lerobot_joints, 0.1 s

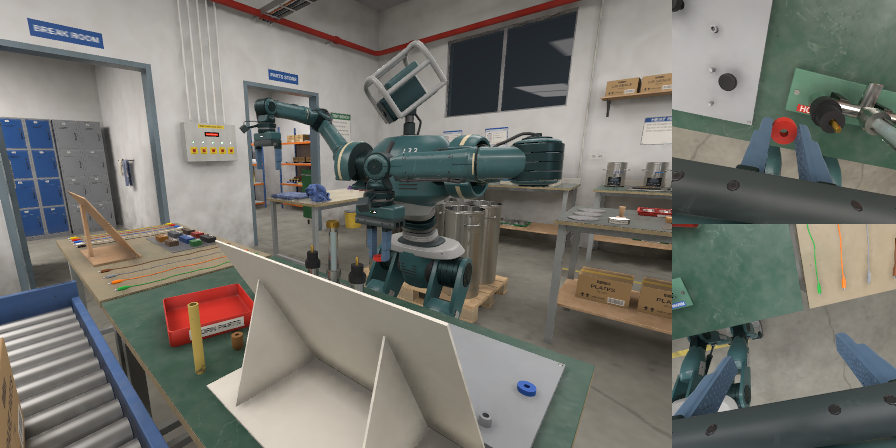R joints 24 131 -11 111 130 -92 9, 285 -437 363, 0 0 -100, 0 -100 0, 110. L joints 95 44 -93 119 -86 88 -105, 383 146 163, 0 0 -100, 0 -100 0, 26. Torso joints 371. Base. Camera 984 591 395, -70 -68 -20, -70 72 -2
{"right_j1.pos": 24.0, "right_j2.pos": 130.6, "right_j3.pos": -11.2, "right_j4.pos": 110.8, "right_j5.pos": 130.5, "right_j6.pos": -92.0, "right_j7.pos": 8.7, "right_grip.pos": 100, "left_j1.pos": 95.2, "left_j2.pos": 44.1, "left_j3.pos": -93.2, "left_j4.pos": 119.1, "left_j5.pos": -86.5, "left_j6.pos": 88.4, "left_j7.pos": -105.1, "left_grip.pos": 24, "t1.pos": 370.7, "forward.pos": 0.0, "left.pos": 0.0, "turn_left.pos": 0.0}

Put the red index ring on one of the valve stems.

{"right_j1.pos": 24.0, "right_j2.pos": 130.6, "right_j3.pos": -11.2, "right_j4.pos": 110.8, "right_j5.pos": 130.5, "right_j6.pos": -92.0, "right_j7.pos": 8.7, "right_grip.pos": 100, "left_j1.pos": 96.2, "left_j2.pos": 36.6, "left_j3.pos": -91.5, "left_j4.pos": 115.1, "left_j5.pos": -84.4, "left_j6.pos": 89.7, "left_j7.pos": -101.6, "left_grip.pos": 20, "t1.pos": 370.6, "forward.pos": -0.1, "left.pos": 0.2, "turn_left.pos": 0.0}
